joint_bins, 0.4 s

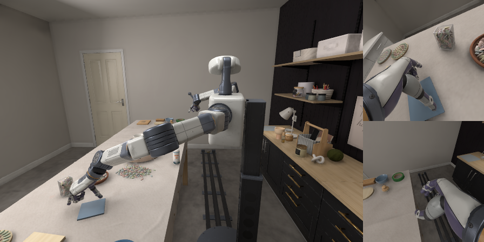R joints 36 110 -51 109 46 -66 149, 417 -701 215, 60 -23 -77, -36 -93 -1, 51, tips 15 14 125, 24 79 126, 7 80 125, -10 40 66, -21 39 60. L joints 92 67 -117 83 -125 41 -103, 620 506 32, 9 -9 -99, -81 -58 -2, 79, tips 15 19 120, 15 -105 124, 6 -43 75, -10 -40 67, -21 -39 60. Torso joints 777. Base. Camera 4 1018 543, 28 -93 -24, -96 -28 -2

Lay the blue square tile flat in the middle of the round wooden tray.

128 128 128 128 128 128 128 136 128 128 128 128 128 128 128 128 128 128 128 128 128 128 128 130 150 128 151 117 133 131 209 128 128 128 128 128 128 128 128 128 128 128 128 128 128 128 128 128 128 128
